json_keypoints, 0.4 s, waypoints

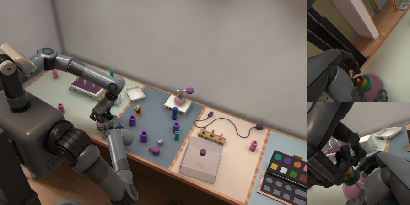R 451 23 31, -22 86 -46, 97 24 -1, 62, tips 16 7 124, 27 85 125, 6 86 125, -14 43 56. L 448 23 72, 1 0 -100, 97 -24 1, 17, tips 17 -23 108, 26 -69 109, 6 -44 73, -13 -40 65. Base. Camera -326 -802 1230, 61 40 -68, 56 -83 3
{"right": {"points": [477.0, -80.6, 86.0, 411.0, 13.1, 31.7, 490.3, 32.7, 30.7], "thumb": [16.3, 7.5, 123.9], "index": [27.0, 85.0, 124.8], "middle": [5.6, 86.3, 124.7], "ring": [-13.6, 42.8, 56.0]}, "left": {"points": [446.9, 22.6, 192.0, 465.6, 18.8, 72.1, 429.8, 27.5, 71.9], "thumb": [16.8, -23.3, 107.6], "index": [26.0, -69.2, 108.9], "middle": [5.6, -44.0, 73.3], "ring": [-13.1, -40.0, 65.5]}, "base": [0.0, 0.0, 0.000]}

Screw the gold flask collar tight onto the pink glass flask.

{"right": {"points": [477.0, -80.1, 85.6, 418.5, 15.4, 31.3, 482.7, 31.3, 30.4], "thumb": [17.8, 27.7, 122.7], "index": [27.0, 75.2, 124.0], "middle": [4.6, 76.2, 123.5], "ring": [-13.4, 42.4, 56.3]}, "left": {"points": [451.9, 23.5, 192.9, 467.4, 32.7, 72.9, 436.7, 13.6, 73.0], "thumb": [16.8, -23.8, 107.8], "index": [25.7, -69.7, 108.9], "middle": [5.6, -44.3, 73.8], "ring": [-13.2, -40.0, 66.6]}, "base": [0.1, 0.0, 0.000]}
